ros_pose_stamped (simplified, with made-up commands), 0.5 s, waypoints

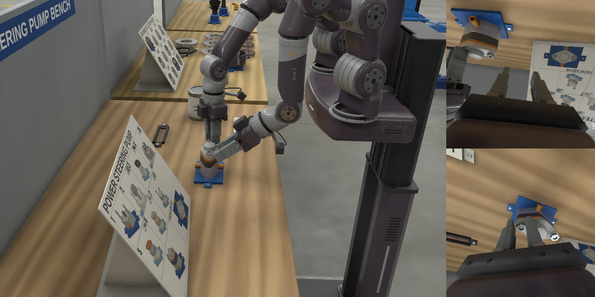R 444 74 103, 0 0 -100, -49 87 0, 25. L 414 247 148, 75 -13 -65, 17 99 0, 45. Base. Camera 394 1339 729, 1 -89 -46, -100 -3 2
right_pose: {position: {x: 0.4443, y: 0.0744, z: 0.1027}, orientation: {x: -0.255, y: 0.967, z: 0.000, w: 0.002}}
right_gripper: {position: 0.0253}
left_pose: {position: {x: 0.4138, y: 0.2471, z: 0.1482}, orientation: {x: 0.077, y: 0.905, z: -0.037, w: 0.417}}
left_gripper: {position: 0.0455}
base: {forward: 0.0000, left: 0.0000, turn_left: 0.000}

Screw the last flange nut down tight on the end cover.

right_pose: {position: {x: 0.4484, y: 0.0705, z: 0.1027}, orientation: {x: -0.589, y: 0.808, z: 0.004, w: 0.003}}
right_gripper: {position: 0.0223}
left_pose: {position: {x: 0.4135, y: 0.2475, z: 0.1483}, orientation: {x: 0.077, y: 0.905, z: -0.037, w: 0.417}}
base: {forward: 0.0000, left: 0.0008, turn_left: 0.000}
